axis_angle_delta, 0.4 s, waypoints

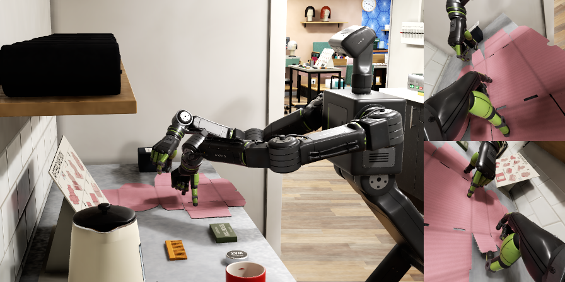R 641 -259 42, 25 6 -97, 45 87 17, 36, tips 15 11 112, 15 81 113, 6 44 74, -10 40 66, -22 39 60. L 575 -51 10, 1 -2 -100, -19 98 -2, 78, tips 15 18 119, 15 -108 123, 6 -43 74, -10 -40 66, -21 -39 60. Base. Camera 814 1770 576, -17 -97 -20, -99 17 0

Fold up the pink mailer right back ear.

right position: -0.3 4.3 1.9; rotation: 0.05 0.07 1.00 6.2; gripper: 3.1; thumb: 0.8 0.5 -0.2; index: 0.1 0.0 0.0; middle: 0.0 0.0 0.0; ring: 0.0 0.0 0.0; little: 0.0 0.0 0.0
left position: -0.1 0.4 -1.7; rotation: 0.84 0.48 -0.23 1.0; gripper: 7.6; thumb: -0.1 -0.2 0.1; index: 0.1 -0.1 0.0; middle: 0.0 0.0 0.0; ring: 0.0 0.0 0.0; little: 0.0 0.0 0.0
base: 0.0 0.0 0.1
